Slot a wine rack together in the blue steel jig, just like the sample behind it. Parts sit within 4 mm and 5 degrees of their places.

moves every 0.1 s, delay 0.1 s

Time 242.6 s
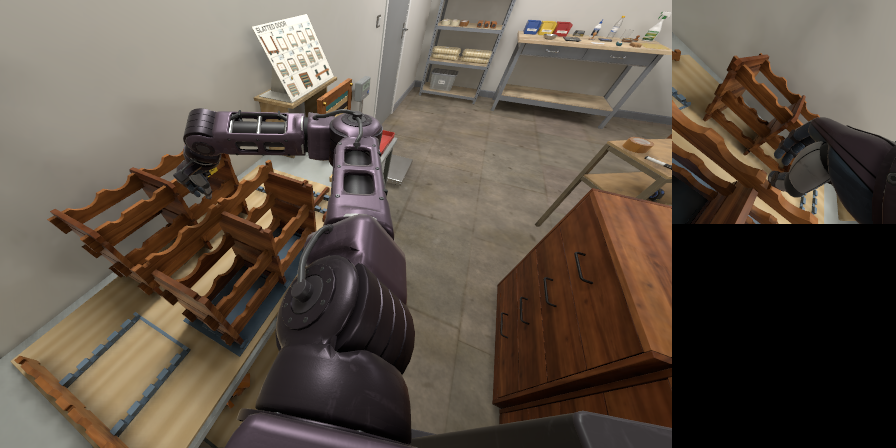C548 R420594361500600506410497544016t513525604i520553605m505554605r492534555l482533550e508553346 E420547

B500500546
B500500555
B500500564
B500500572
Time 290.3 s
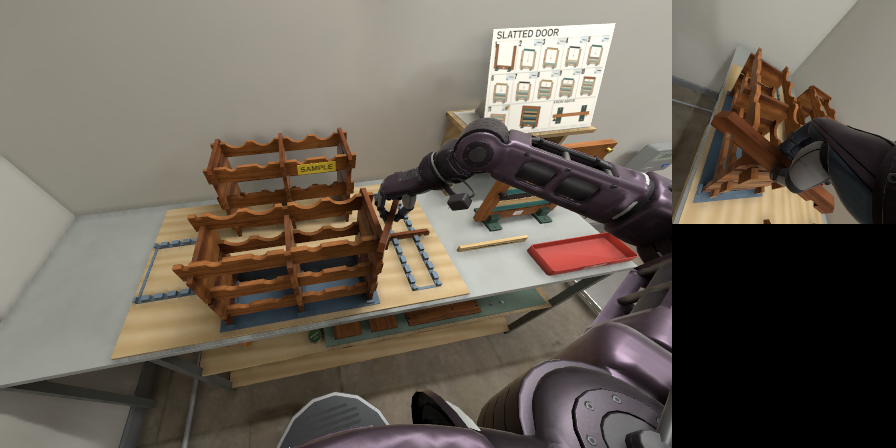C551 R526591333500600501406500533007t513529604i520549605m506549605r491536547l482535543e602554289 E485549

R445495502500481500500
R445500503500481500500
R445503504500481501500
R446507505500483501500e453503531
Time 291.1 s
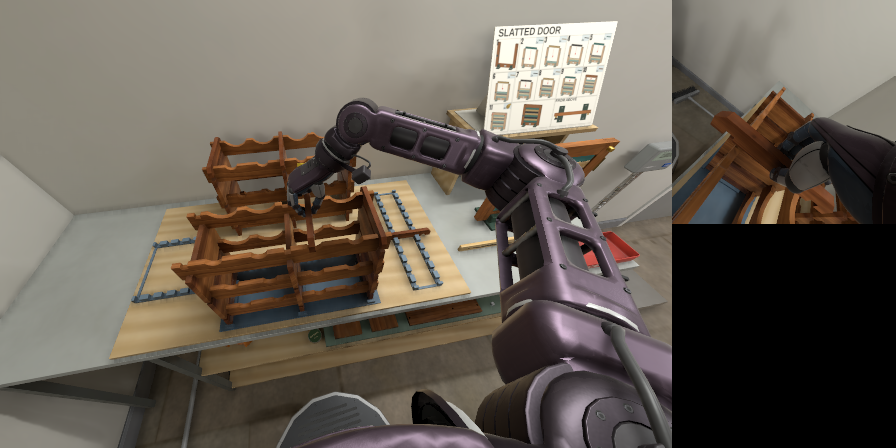C551 R484591336500600500401500486007t513529604i520549605m506549605r491536547l482535543e567556317 E485549

R474511504501498500500
R482509503
R489507501
R494504500
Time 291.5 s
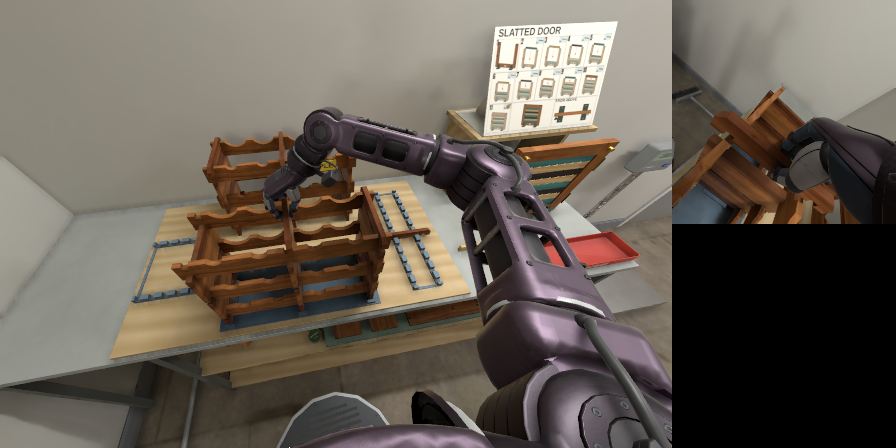C551 R473596338501600500402501481007t513529604i520549605m506549605r491536547l482535543e556558320 E485549

hold
Rt503522490
hold
hold
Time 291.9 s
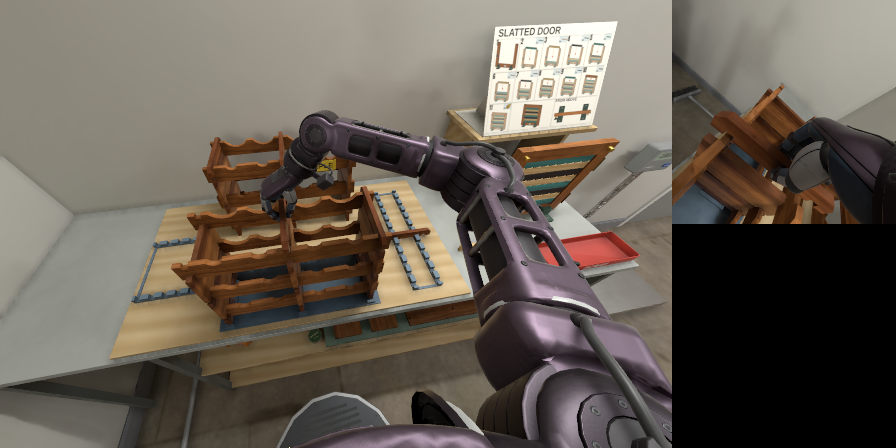C551 R471597338500600500402500481007t513529604i520549605m506549605r491536547l482535543e554559320 E485549

hold
R499500498
hold
hold
R499499498
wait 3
Rt503522491i498489495l501499503
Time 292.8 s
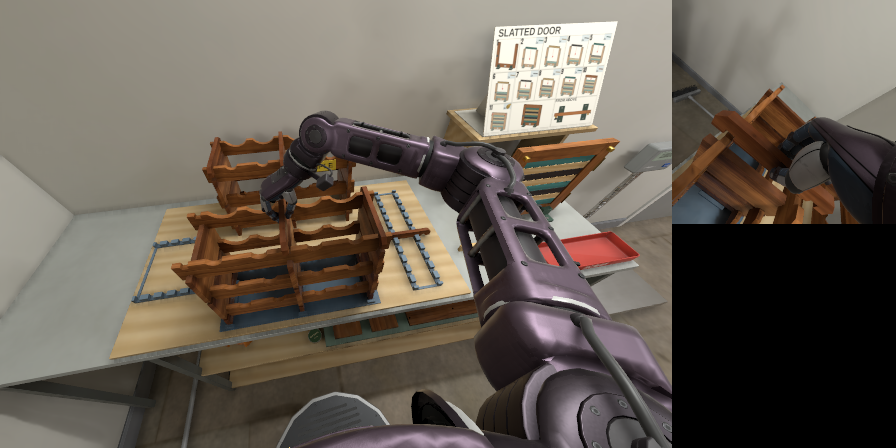C551 R471597338500600500402500481006t513530604i520549605m506549605r491536547l482535543e555559320 E485549

hold
hold
Rl501499502
Rl501498501
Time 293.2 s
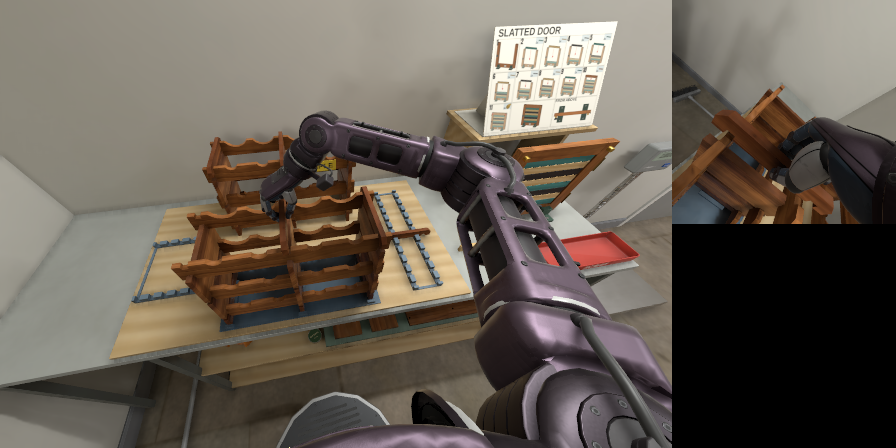C551 R471597338500600500402500481007t513529604i520549605m507549605r491536547l482533546e555559320 E485549

Rl501498501
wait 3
R500505499500499501500
R501510499500499502500
R501512499500500502500
R501510499
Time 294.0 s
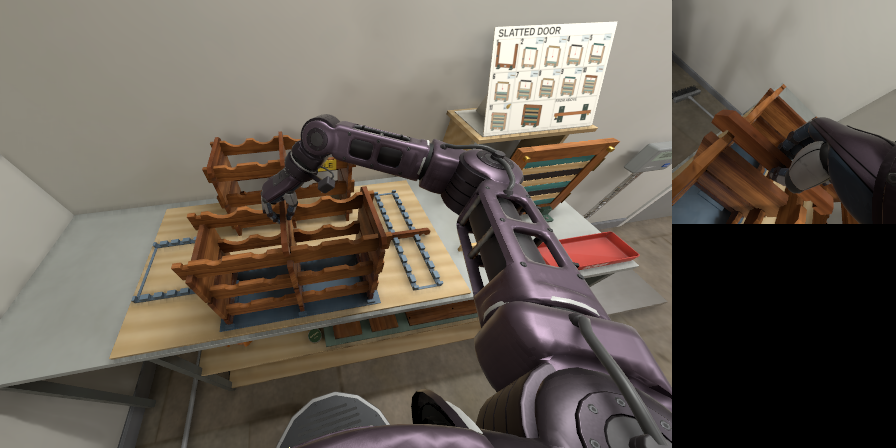C551 R472599338499600500402499481007t513529604i520549605m507549605r491536547l483532547e555561320 E485549

R500509499
R499508498
R498508499
R499508499
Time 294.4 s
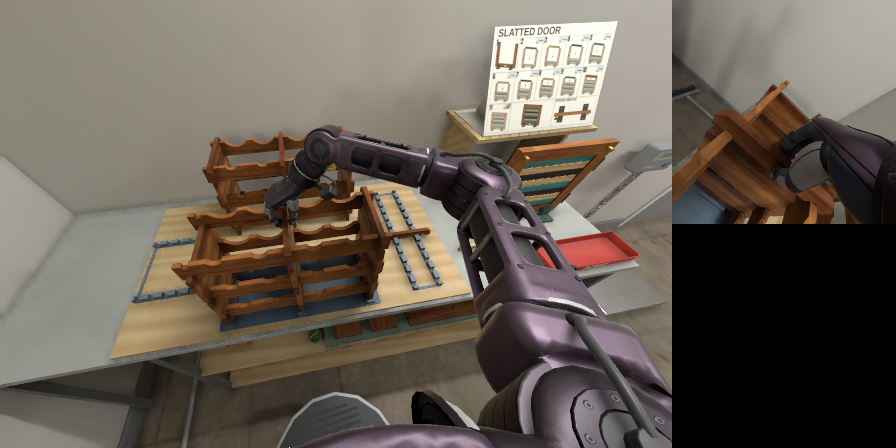C551 R472603338498600500402498481007t513530604i520549605m507549605r491536547l483532547e556563320 E485549

R499505499
hold
R499500499
hold
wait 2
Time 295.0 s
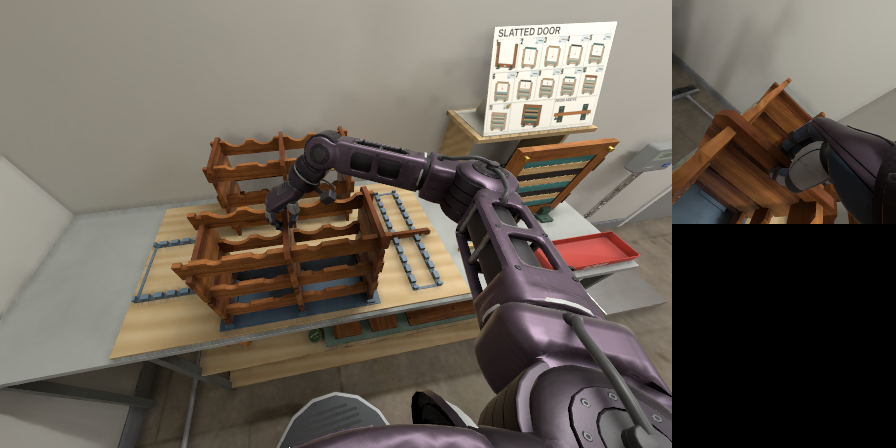C551 R472605338498600500402498481007t514529604i520549605m507549605r491536547l483532547e555564320 E485549

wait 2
Rt498491500i500505500m501505500l501499502
Rt498491499m501505499
Rt498491499i499505500l501499502
Ri499505500m500506500l501499502
Rt499500501m498503501l501499502
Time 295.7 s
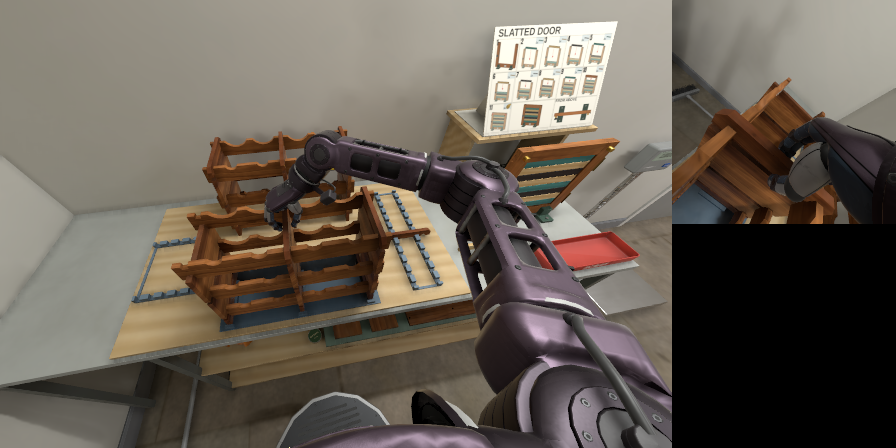C551 R472605338498600500402498481020t512521603i519554605m507553604r491536547l483531549e556564319 E485549

Rt499502501i499501501l501499502
Rt500503501m498500501
Rm498499500
hold
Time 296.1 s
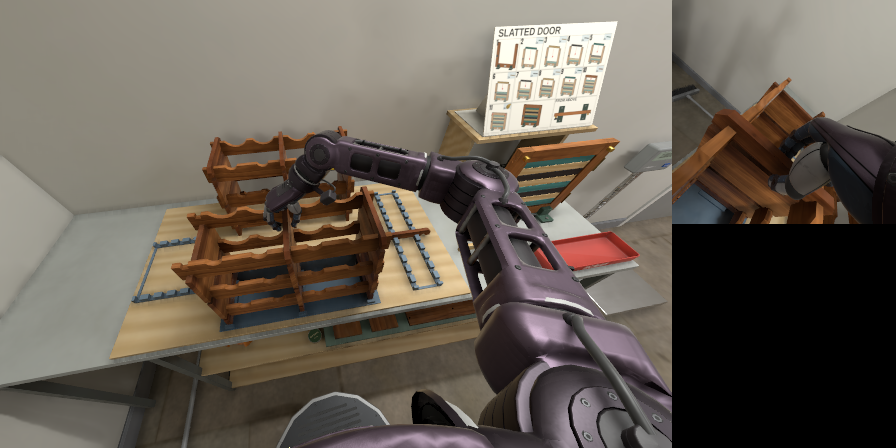C551 R472605338498600500402498481021t511522604i518556606m505556605r491536547l484529551e555564319 E485549

hold
R499494499t501502500i502498500m501498500r501498508l499504499
R499487499t502505499i501497499m501498499
R499478498t501500500i501499500m501500500e502485501
